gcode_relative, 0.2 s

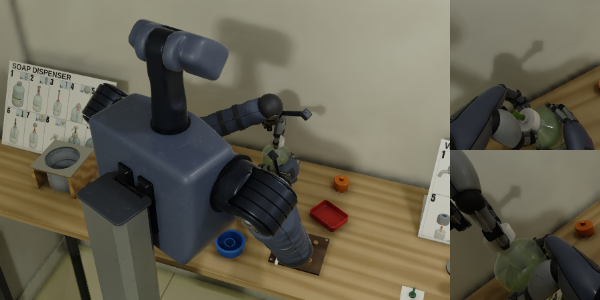R 604 142 944, 31 85 -42, 94 -34 0, 88, tips 14 -3 124, 21 103 125, 4 96 126, -13 98 122, -27 94 107. L 603 136 1040, 0 0 -100, -87 -50 0, 39, tips 15 -19 125, 24 -73 126, 6 -73 126, -10 -40 66, -21 -39 59. Base. Camera -577 -716 2201, 57 52 -64, 67 -74 -1

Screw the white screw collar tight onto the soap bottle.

T1 G91 G1 X0.0 Y0.0 Z0.0 A0.0 B0.0 C0.0 S72.2
T2 G91 G1 X0.5 Y0.4 Z-0.2 A0.0 B0.5 C-12.8 S23.1
T2 M100 (thumb) 1.2 -13.8 -2.7
T2 M100 (index) -0.8 6.8 -0.7
T2 M100 (middle) -0.1 6.5 -1.5
T2 M100 (ring) 0.0 -0.1 -3.0
T2 M100 (little) 0.0 0.3 -2.9
